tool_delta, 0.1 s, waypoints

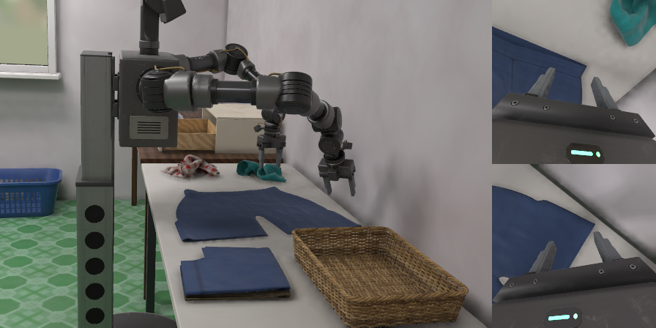R 355 535 1831, 30 90 33, 88 -12 -47, 72. L 131 554 2224, 0 100 0, 87 0 49, 70. Base. Camera 666, 1 24 97, 100 -6 0

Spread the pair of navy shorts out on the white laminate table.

R497509515498502509500 L495502512500500498500 B500500500
